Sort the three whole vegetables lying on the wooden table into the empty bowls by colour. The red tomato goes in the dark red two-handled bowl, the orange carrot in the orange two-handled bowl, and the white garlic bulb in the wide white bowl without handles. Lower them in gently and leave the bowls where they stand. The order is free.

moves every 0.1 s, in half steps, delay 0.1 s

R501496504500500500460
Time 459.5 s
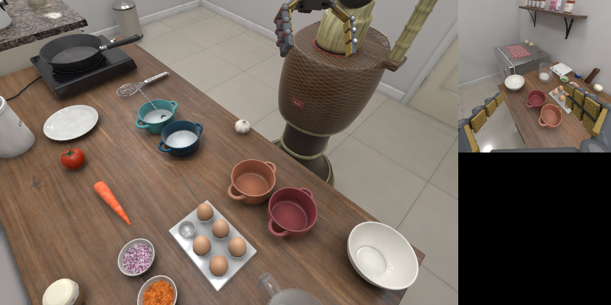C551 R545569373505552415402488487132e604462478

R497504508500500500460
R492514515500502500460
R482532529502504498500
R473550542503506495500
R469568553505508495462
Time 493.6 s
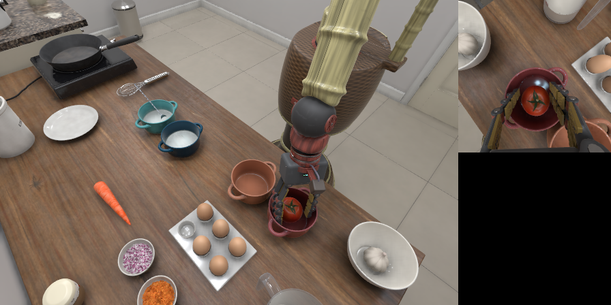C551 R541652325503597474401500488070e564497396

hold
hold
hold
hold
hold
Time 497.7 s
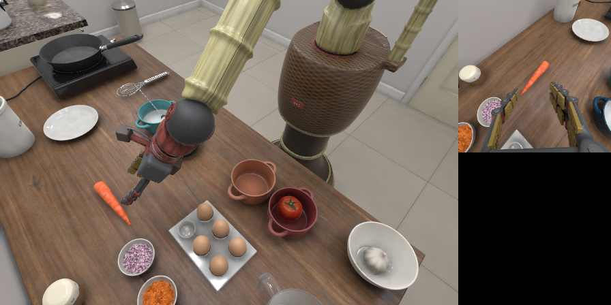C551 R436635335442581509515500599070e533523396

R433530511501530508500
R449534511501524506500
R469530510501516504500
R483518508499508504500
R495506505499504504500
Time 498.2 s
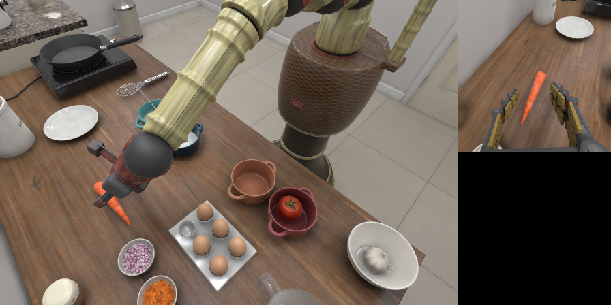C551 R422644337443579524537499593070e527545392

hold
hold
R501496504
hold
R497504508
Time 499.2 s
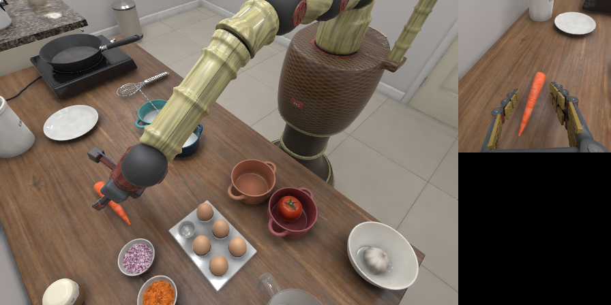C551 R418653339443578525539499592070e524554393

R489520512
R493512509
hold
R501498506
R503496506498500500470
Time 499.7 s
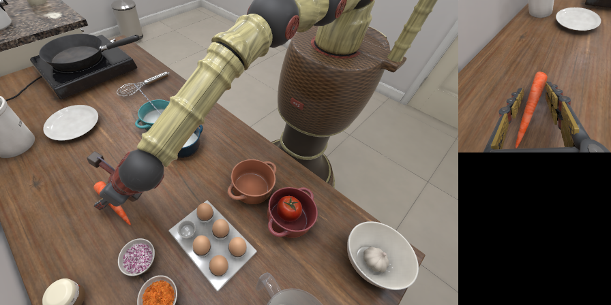C551 R416657340442578525539500592038e523559393

hold
hold
hold
hold
hold
R503486504500500500494
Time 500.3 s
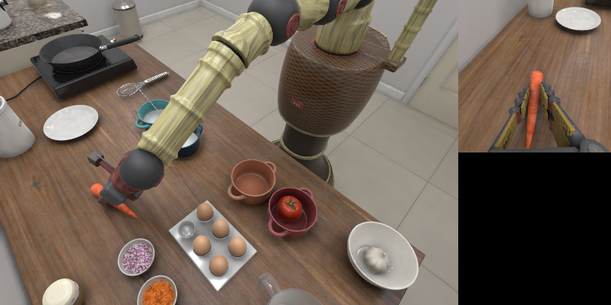C551 R416656340442578525539500592025e523558393

R506472503500498500500
R510450501500496500500
R514438502500492500500
R518440502500488500500
R519452503500484500500
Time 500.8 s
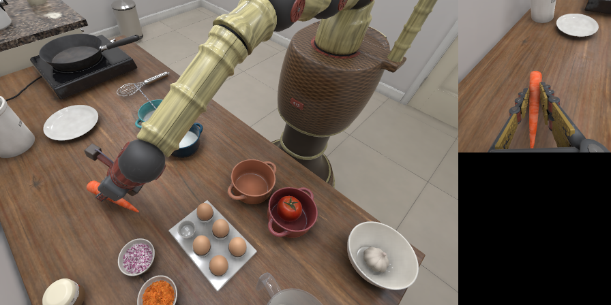C551 R418647340441578522535500594024e525543394

R515468504500486500500
R508480503500492500500
R505490503
hold
R503496504500498500500
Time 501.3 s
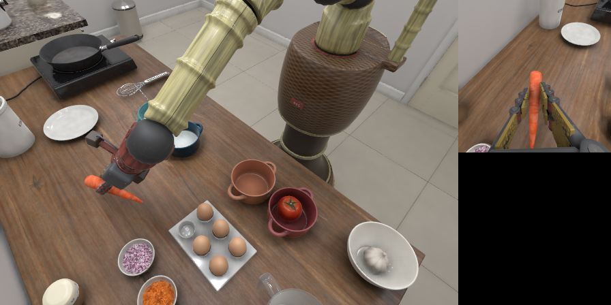C551 R421641340439578517527500596024e527535396

hold
hold
hold
hold
R504486501500498500500
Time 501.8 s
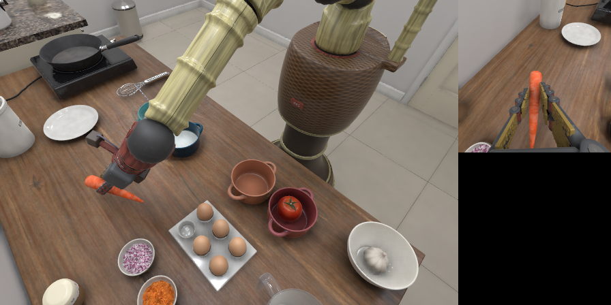C551 R421641340439578517526500597024e527535396

R510476501500492498500
R522464501498482498500
R535462505498474500500
R545458506500468500500
R551464505502464498500
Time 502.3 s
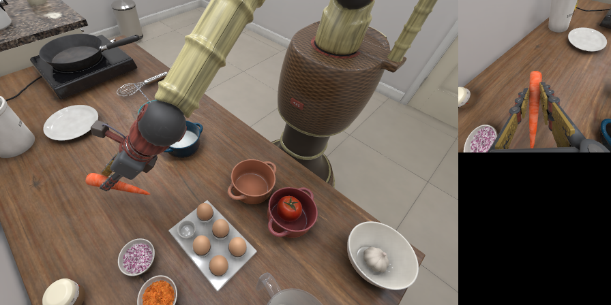C551 R428633340437578504508500600024e531518400

R553470505502462498500
R553478507500462500500
R553482507500462500500
R556484508500462498500
R554486509500462498500
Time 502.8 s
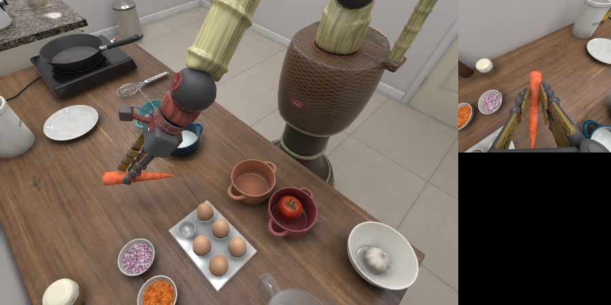C551 R443627340440578480469500595024e538501409

R554490509500462500500
R554494509502462498500
R556496508501462496500
R554498511503462494500
R552500513505464493500
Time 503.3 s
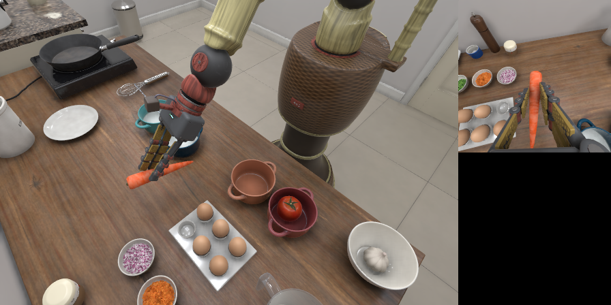C551 R456626341451580464440500580024e541492416

R550498511505464493500
R552498511507462491500
R552500511509462491500
R550500513511464492500
R548498512511464492500
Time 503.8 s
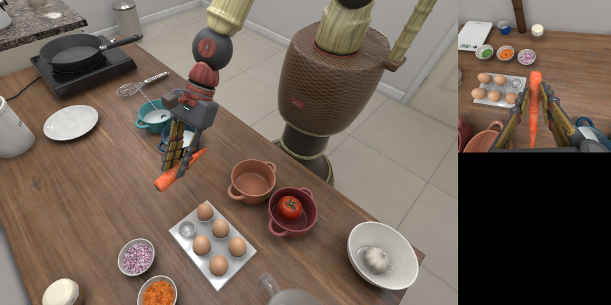C551 R469626343471585457417500556024e542487421

R550494509511464492500
R550496509513464494500
R550496509513464494500
R549496507513466494500
R549494507514466496500
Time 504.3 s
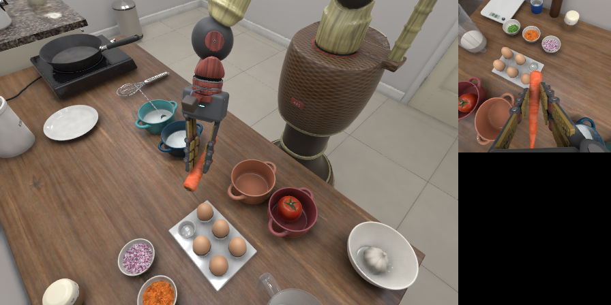C551 R483625345490591461403500525024e544485422

R550494509516464498500
R552494509516464498500
R554496509516466498500
R556496508516466500500
R558498510514466502500
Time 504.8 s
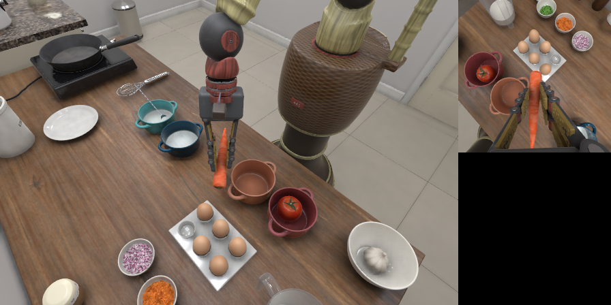C551 R497625347502596473400500493024e548483420

R560498510514466502500
R560502512514466502500
R560506510514468502500
R554510509512472502500
R541512506508478503500
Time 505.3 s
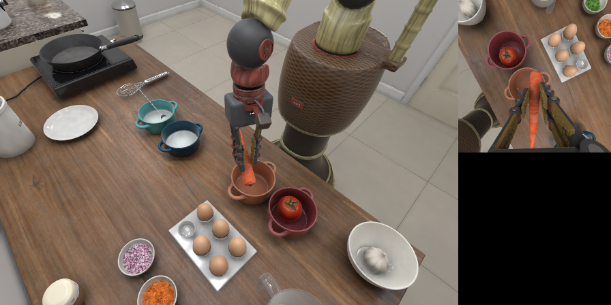C551 R513627349505599487407500464024e555482416

R525512507504486501500
R513510504502492500500
R505506503502496500500
hold
hold
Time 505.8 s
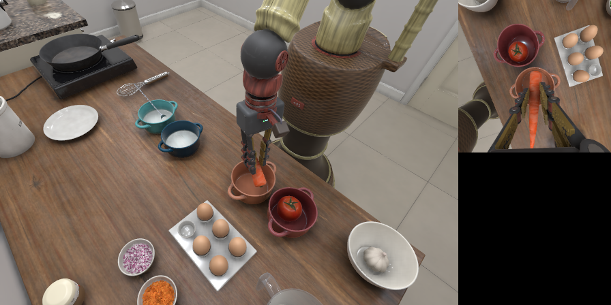C551 R517630349505599491410501457024e556483414

hold
R501510504498500500500
R501524506496500501500
R501538506
R500542502
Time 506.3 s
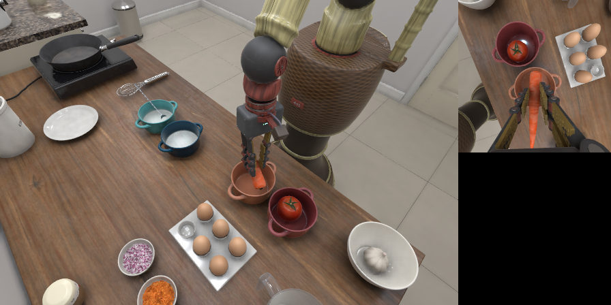C551 R517635350505599489410500457024e554485413

R500542502
R500534502498500500500
R501530504
R501524504
R500518502
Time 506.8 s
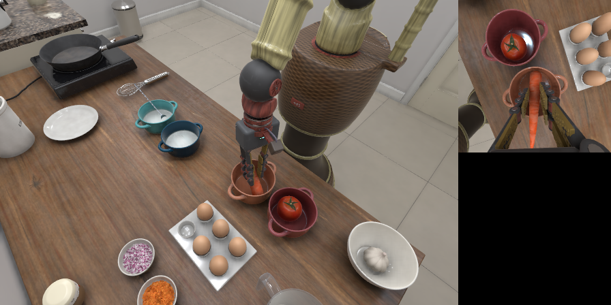C551 R517645350505599489410500457024e551491408

R500512502500500500519
R500506502
hold
hold
hold
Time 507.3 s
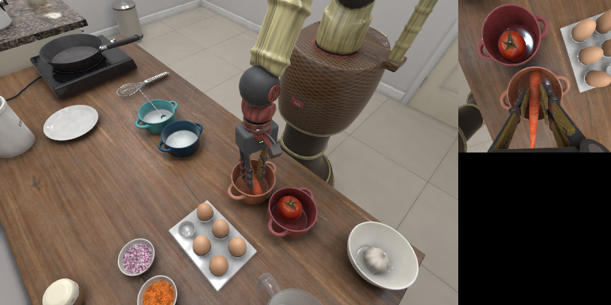C551 R517648350505599489410500457032e550493407

hold
hold
R501494504
hold
hold
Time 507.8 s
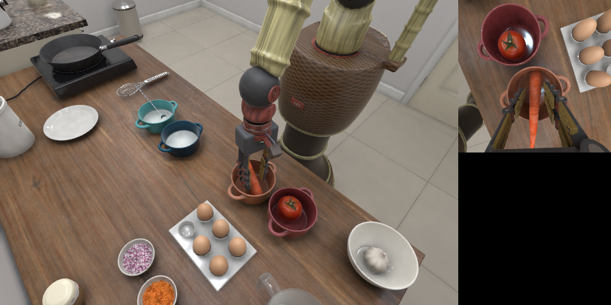C551 R517647350505599489410500457043e550493407

hold
R501488504
R499476506
R499458506
R497446508498500500540
R495434511494500499540
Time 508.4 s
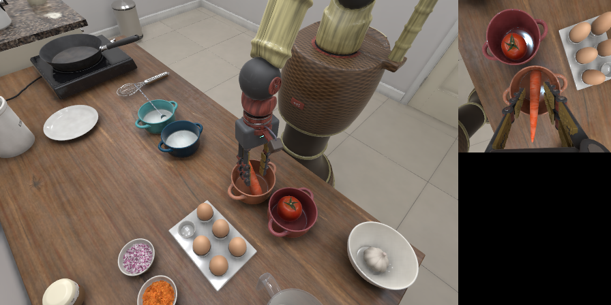C551 R516640350505599488410499457043e552488411

R498434514489500493540
R498442514480500489540
R496454513472500486540
R496460513470500484540
R496460513468498484540
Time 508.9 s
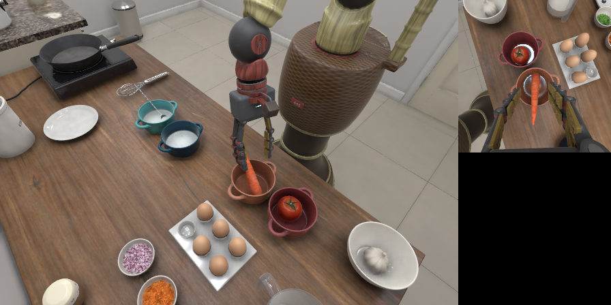C551 R515626353514594469410500457073e552479424

R496460513468498484537
R496458513468500484500
R496460513470500484500
R496464513472500486500
R497470510476500487500
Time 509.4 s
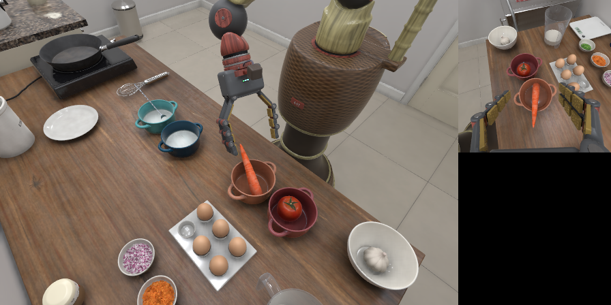C551 R514616356526579445410500457110e547477434

R499476508481500491500
R499484506487500494500
R499490504491500495500
R502494502
R502496502
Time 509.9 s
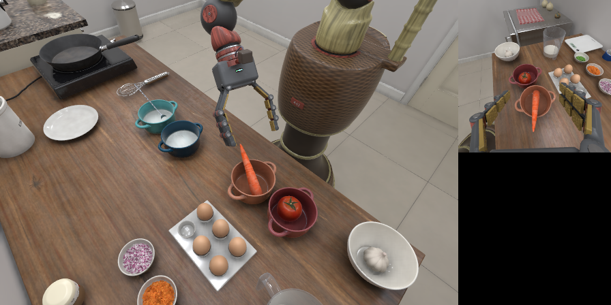C551 R513613357530571436410500457110e544478436

hold
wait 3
R503498504
hold
hold
hold
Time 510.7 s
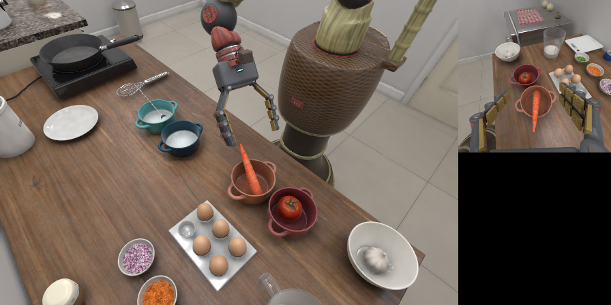C551 R514613357530571436410500457110e544478436

hold
hold
hold
hold
hold
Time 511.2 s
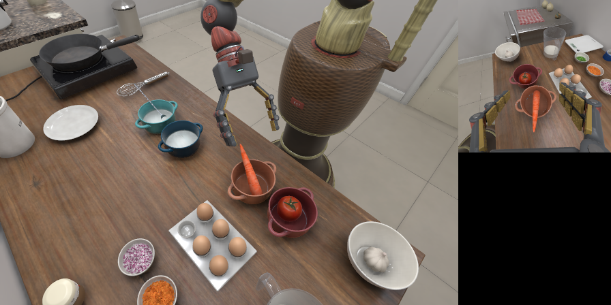C551 R514613357530571436410500457110e544478436

hold
hold
hold
hold
hold
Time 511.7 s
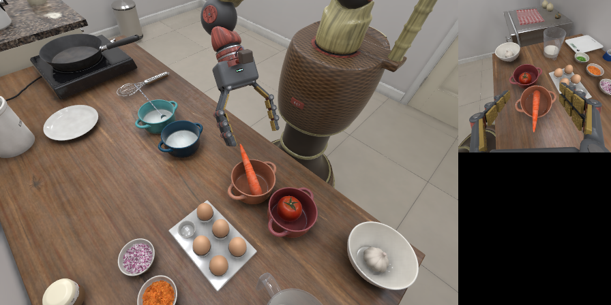C551 R514613357530571436410500457110e544478436

done
